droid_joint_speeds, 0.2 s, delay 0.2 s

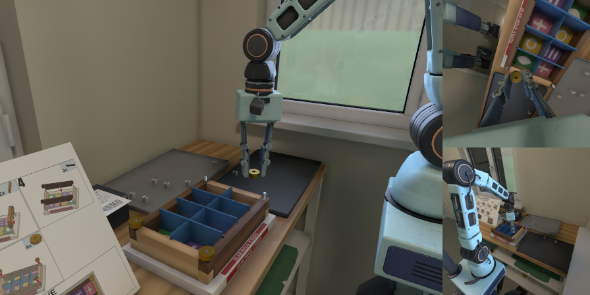R joints -9 8 -5 126 1 47 -122, 389 30 935, 0 0 -100, 81 58 0, 27. Torso joints 301. Base. Camera 128 668 1237, 45 -82 -35, -87 -49 2

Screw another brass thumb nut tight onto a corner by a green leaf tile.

[-0.01, 0.06, 0.00, 0.11, -0.02, -0.18, 0.00, 0.84, 0.000, 0.000, 0.000, 0.00]
